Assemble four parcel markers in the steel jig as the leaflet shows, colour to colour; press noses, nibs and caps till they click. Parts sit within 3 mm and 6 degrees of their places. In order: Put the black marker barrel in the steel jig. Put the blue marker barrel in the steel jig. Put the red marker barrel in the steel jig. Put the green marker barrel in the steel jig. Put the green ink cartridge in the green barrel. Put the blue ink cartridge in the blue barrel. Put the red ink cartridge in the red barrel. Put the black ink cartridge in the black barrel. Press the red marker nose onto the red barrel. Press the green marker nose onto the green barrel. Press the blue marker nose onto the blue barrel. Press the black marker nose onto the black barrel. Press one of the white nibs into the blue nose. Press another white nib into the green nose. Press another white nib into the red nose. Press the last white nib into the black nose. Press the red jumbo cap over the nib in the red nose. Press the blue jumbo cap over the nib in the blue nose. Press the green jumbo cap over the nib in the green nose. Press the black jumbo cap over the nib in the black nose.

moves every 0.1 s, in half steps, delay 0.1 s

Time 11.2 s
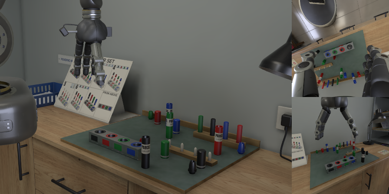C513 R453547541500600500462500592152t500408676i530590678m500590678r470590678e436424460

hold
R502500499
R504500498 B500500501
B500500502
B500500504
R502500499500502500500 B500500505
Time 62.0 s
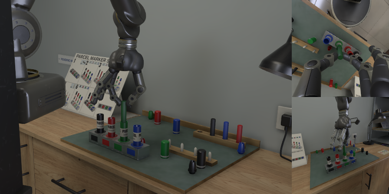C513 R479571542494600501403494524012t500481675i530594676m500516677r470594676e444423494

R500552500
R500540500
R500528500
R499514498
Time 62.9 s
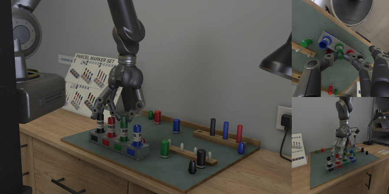C513 R478582541495600502403495523012t500481675i530594676m500517677r470594676e451428500

R500500500t500498500m500501500
R501494502t500497500m500502500
R503482501t500497500m500503500
R510470502t500492500i500509496m500508500r500509496
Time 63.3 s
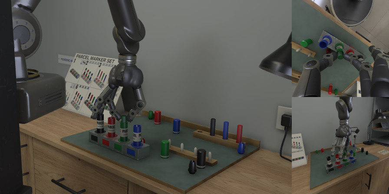C513 R479582542495600501403494523017t500479675i530594676m500519677r470594676e451428500

R540468509t500492500i500517491m500509500r500517491
R571476516i500517491r500517491e517508503
R592490519i500516489m500504501r500516489
R600502521t500498501i500515489r500514489
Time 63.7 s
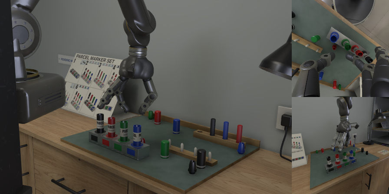C513 R493576545495600502403494523033t500471675i530612667m500528677r470612667e454429499

R603508522i500512491r500512491
R603512522i500508494
R603512522r500504497
R603512522i500501499r500501499
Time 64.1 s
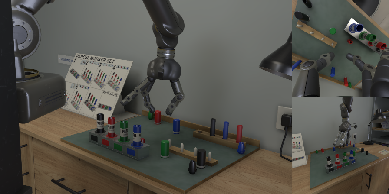C513 R516578550494600501403494523036t500470676i530624658m500529678r470624657e467439503

R603512522
R603512522
R603510522
R604510524
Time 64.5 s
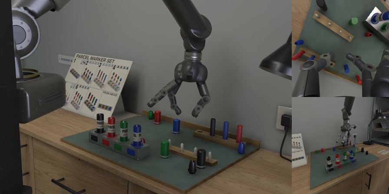C513 R539580555494600501403494523036t500470676i530624657m500529678r470624657e479452507

R605512521500500500500
R603514522
R596514521
R583514519
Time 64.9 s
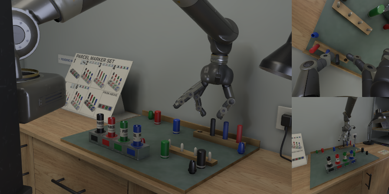C513 R561583559493600501403493523036t500470676i530624657m500529678r470624657e491472510

R558512513
R534512510
R516506505
R506502504
